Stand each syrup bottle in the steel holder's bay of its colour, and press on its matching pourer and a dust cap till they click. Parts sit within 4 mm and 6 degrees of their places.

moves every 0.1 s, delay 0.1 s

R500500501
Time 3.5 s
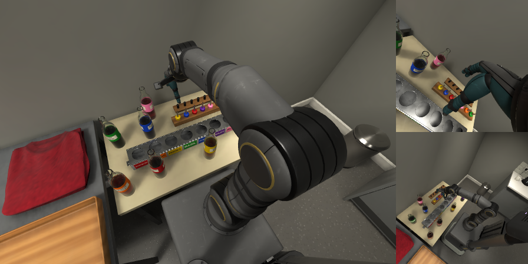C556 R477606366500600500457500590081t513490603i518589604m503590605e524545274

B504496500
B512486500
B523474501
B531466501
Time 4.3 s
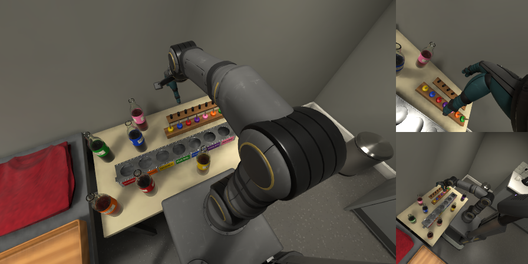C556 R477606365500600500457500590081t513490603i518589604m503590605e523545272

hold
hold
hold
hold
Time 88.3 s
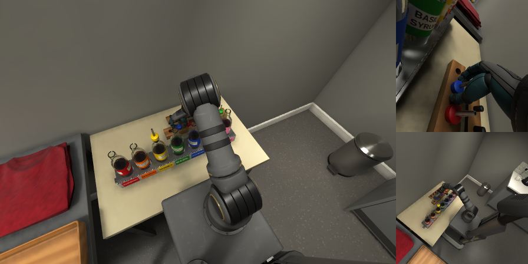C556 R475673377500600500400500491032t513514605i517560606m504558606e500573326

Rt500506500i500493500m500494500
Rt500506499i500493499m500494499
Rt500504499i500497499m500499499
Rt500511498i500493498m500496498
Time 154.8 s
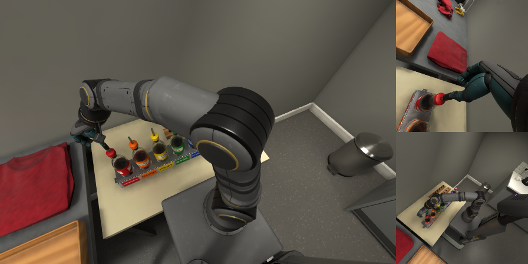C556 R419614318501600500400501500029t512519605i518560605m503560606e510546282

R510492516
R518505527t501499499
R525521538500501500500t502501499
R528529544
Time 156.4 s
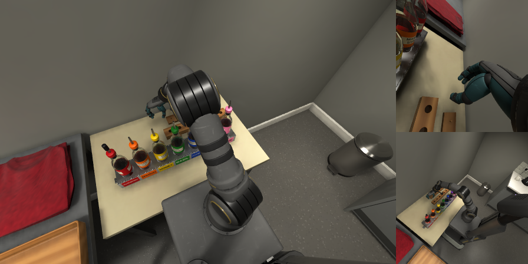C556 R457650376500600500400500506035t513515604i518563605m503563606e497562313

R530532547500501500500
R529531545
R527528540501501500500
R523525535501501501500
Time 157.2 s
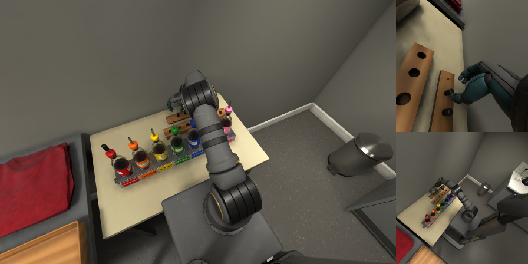C556 R471668399499600499400499508035t513515604i518563605m503563606e500582332

hold
hold
R502505500t500504500i500496500m500495500
R503511500t500505500i500495500m500494500
R504516500i500495500m500494500
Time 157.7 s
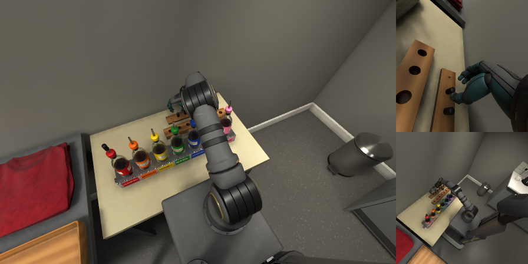C556 R472670399500600500400500508031t513517604i518561605m503561606e501584333

R503515501t500504500i500495500m500494500
R502512500t500504500i500495500m500494500e497508502
R500507500t500504500i500495500m500494500
R500503500t500504500i500494500m500494500
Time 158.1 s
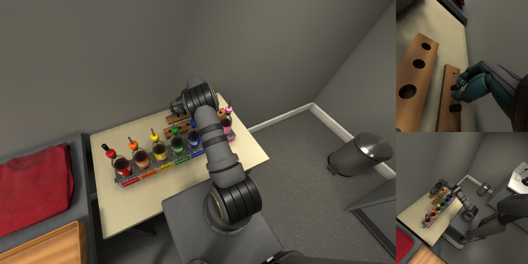C556 R473675399499600500400499508021t513521604i518555605m503554606e501587334

Rt500504500i500494500m500494500
Rt500504500i500494500m500494500
Rt500504500i500497500m500494500
Rt500505500i500500499m500494499
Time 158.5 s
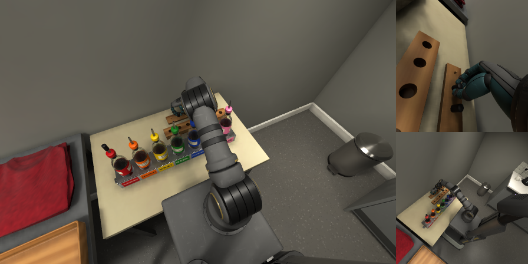C556 R472675399499600500400499508009t513526605i518549606m503547606e500587334

Rt500504499i499496499m500499499
Rt500507498i499493498m501499498
Rt500507497m501498498
hold
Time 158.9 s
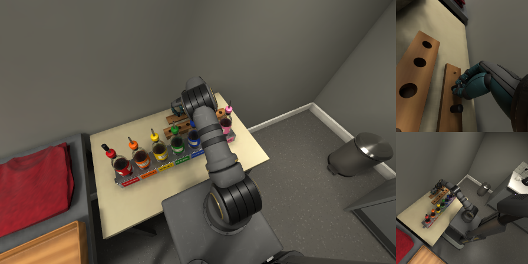C556 R472675399500600500400500508006t513528605i518548606m503546606e500587334

R500498500
R500493500
R500485500
R500475499
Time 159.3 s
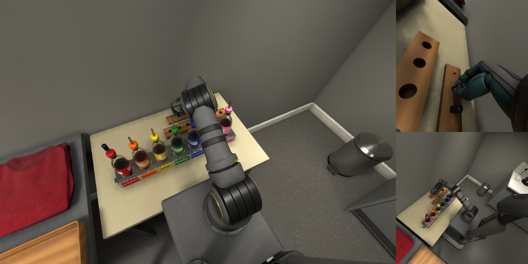C556 R472674399499600500400500508006t513528604i518547606m504545605e500586333

R500465497
R497456491
R493450483
R488450470
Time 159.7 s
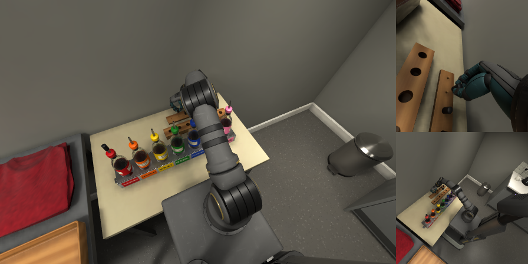C556 R472662397499600500400499508006t513528604i518547606m504545605e500576328

R484455460t500508498i500494498
R481460452t500509497i500493497m500497498
R479464449t500510497
R479465447
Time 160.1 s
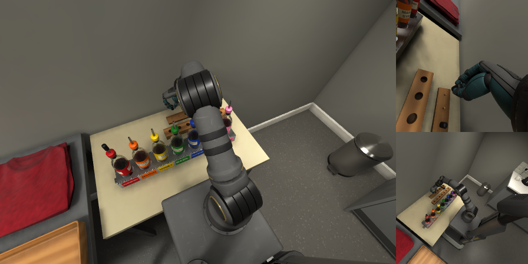C556 R467647386499600500400499508006t513528604i518547606m504545605e500564318

R479465447
R479465448
R479465448
R479466448
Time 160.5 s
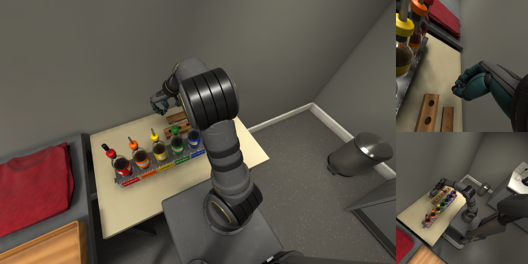C556 R458633364499600500400499508005t513528604i518547605m504545605e506550297

R479466448
R479465448
R479465449
R480467451
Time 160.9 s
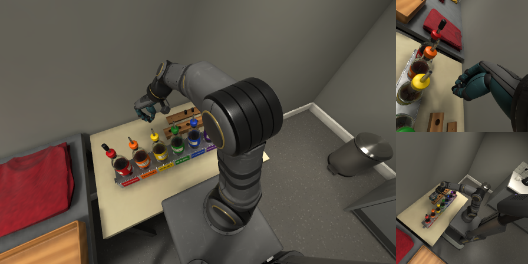C556 R451621345499600500400499508005t513528604i518547605m504545605e518545284

R481469454
R483473460
R486480467
R491493479
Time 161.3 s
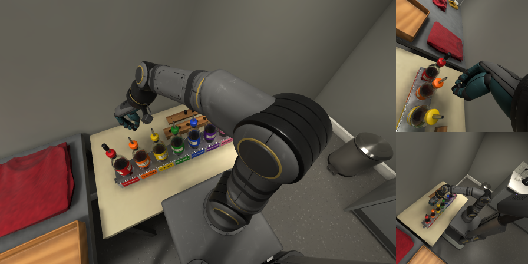C556 R444610329500600500400499508005t513528604i518547605m504545605e526545277

R496504490
R499507497
R500505500
hold
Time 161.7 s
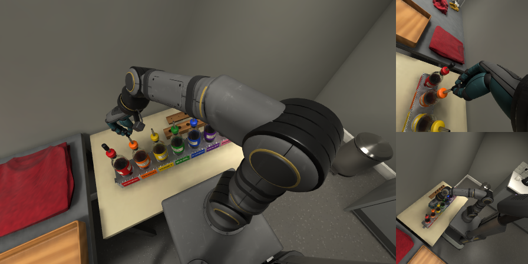C556 R442611325499600500400499508005t513528604i518547605m504545605e526545276

Rt502509498m500497499
hold
hold
Rt501508498i499494498m500498499
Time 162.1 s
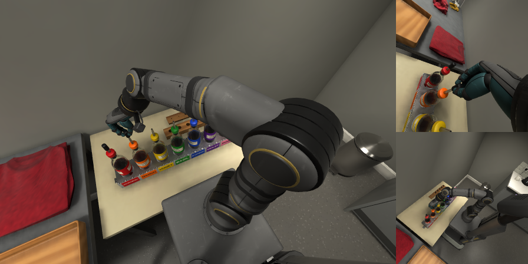C556 R442611325499600500400499508005t514528604i519547605m503545605e526545276

R500500502t500506498i499495498
R499501502
R498503502
hold
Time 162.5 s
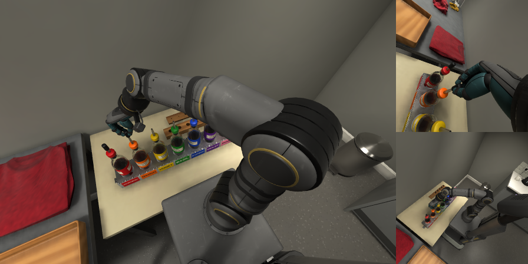C556 R442611325499600500400499508006t513528604i518547605m503545605e526545277

R500504501
R501504501
R501506501
R500507501
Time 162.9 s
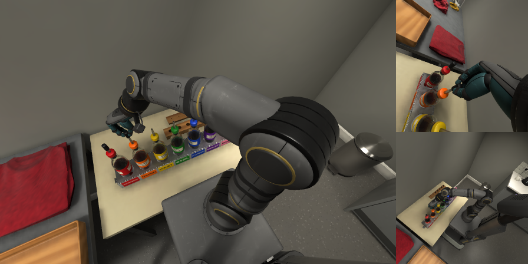C556 R442613325500600500400500508006t513528604i518547605m503545605e525545277

R500507501
hold
hold
hold
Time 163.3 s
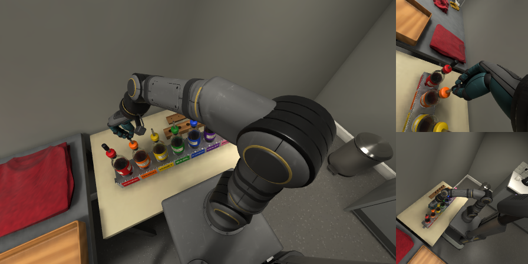C556 R442615325500600500400500508006t513528604i518547605m503545605e525545277

R500505501t500505499i499496499m500499500
R500509501t500502500i500499500
R500509501t500499500i500501500m500501500
R500505500t500499500
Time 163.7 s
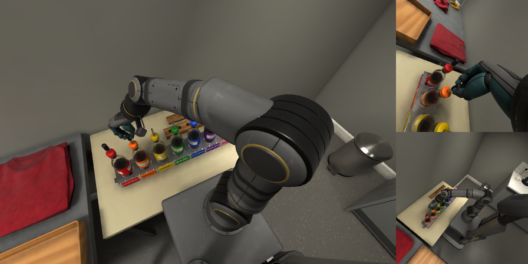C556 R442617325499600500400499508008t513527605i518548606m503546606e524545278

R501501501t500498500i500502500m500502500
R501498501t500498500i500502500m500503500
R501493501t500494500i500507500m500508500
R500489501i500508500m500510500
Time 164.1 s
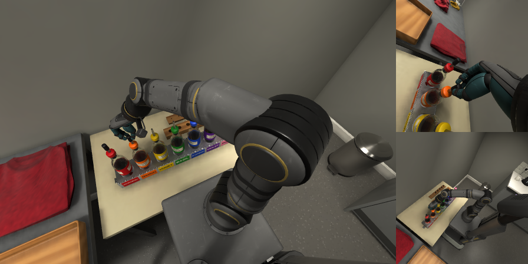C556 R442617325499600500400499508014t513524605i518551606m503550605e524545278

R497487501t500497500
R493488502
R489493503
R487498503
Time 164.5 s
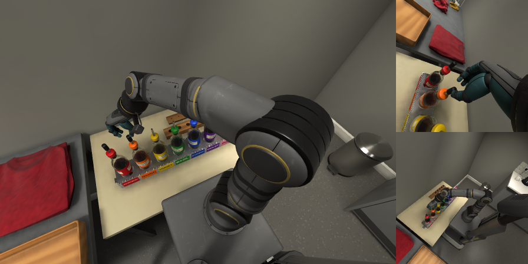C556 R440613326499600500400499508024t513521604i518558606m503557605e523545278

R490503502
R495506502
R499509501
R500511501
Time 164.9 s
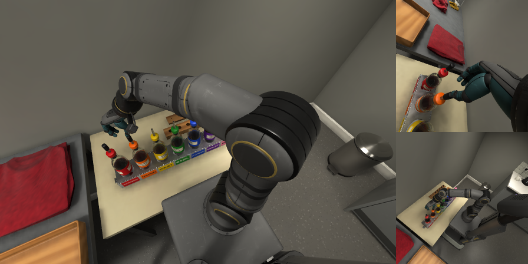C556 R437614326500600500400500508024t514521604i518558606m503557605e521545279

R500514501t499500500
R499516501
R499517501t498500501
R499517501
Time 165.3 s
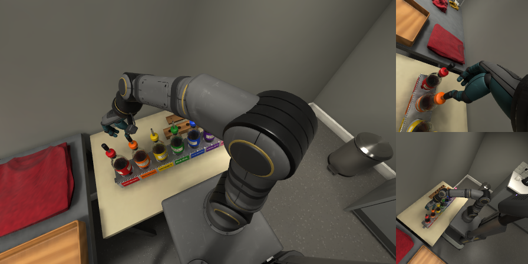C556 R436615327500600500400500509023t514522603i518558606m503557605e519545280

hold
R499516501t497498502
R499512501
R499507501t496496502
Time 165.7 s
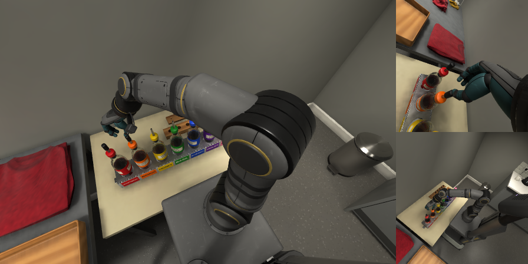C556 R436614327500600500400500509021t514524604i518558606m503557605e519545280

R500506500t496495502
R500507500t496495502
Rt497497501
Rt497497500
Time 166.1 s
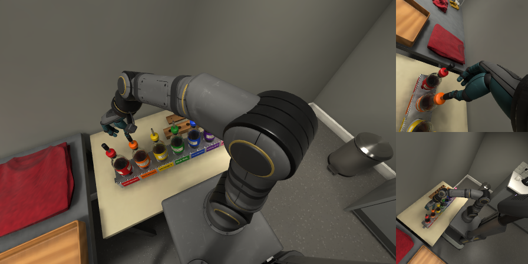C556 R437614326500600500400500508024t513521605i518558606m503557605e520545280

hold
R501506502m500501500
R501496502t497492500i500505500m500506500
R502487504t497491500
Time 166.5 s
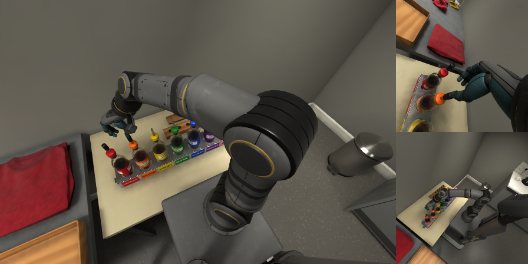C556 R437614326500600500400500508025t513520605i518558606m503558605e520545280

R508482514t498491500
R515486525500501501500t501499500
R521504537t502503500
R524522543500501500500
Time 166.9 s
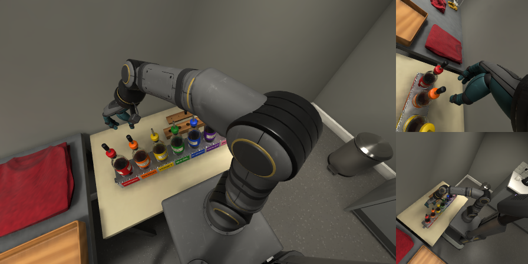C556 R441610333499600500400499509037t511513605i518563606m503563605e521545280

R526533546500501500500
R526536547500502500500
R527536547
R527537547501502500500
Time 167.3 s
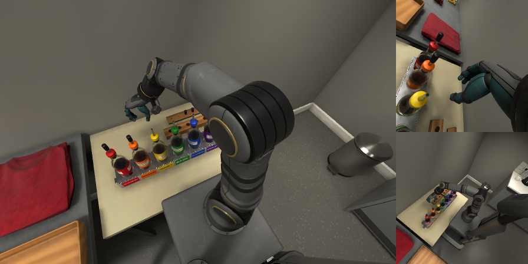C556 R450622350499600499401499511035t512515605i518563606m503563605e513546288

R527537546501502500500e473512531
R526537546
R526536546500502500500
R526537547
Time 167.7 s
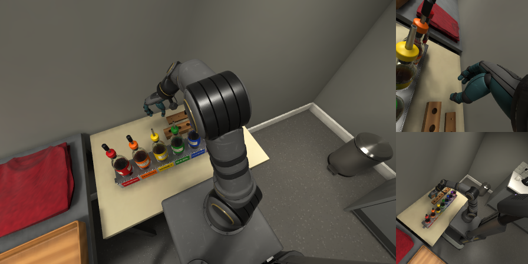C556 R459635366499600500401499513035t512515605i518563606m503563605e504552300

R527537547500502500500
R526537546501502500500
R527536546501502500500
R526536545501502500500
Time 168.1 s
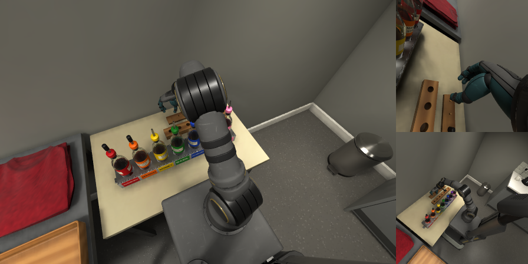C556 R468647381499600499401499515035t512515605i518563606m503563605e500559311

R526535545
R524534542
R522530538501501500500
R518526531
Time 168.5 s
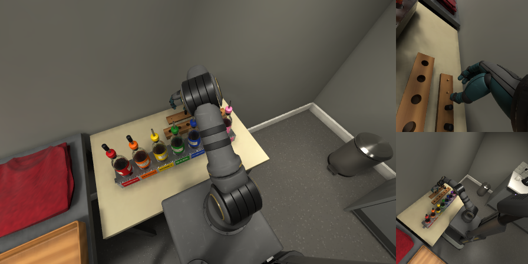C556 R477660396500600500401500516035t512515605i518563606m503563605e501573326

R512522521
R506519511500501500500
R502512504
hold
